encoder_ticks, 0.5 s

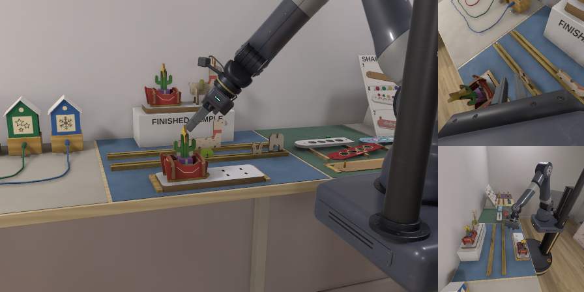R joints -30 38 98 68 24 84, 479 340 115, 27 59 -76, 92 -40 2, 16. Torso joints 534. Base. Camera -539 629 371, 90 -32 -28, -33 -94 3
1707,2475,3160,2820,2323,3005,16,534,0,0,2048

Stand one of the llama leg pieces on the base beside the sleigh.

1779,2570,3000,2604,2544,2986,16,534,0,0,2048
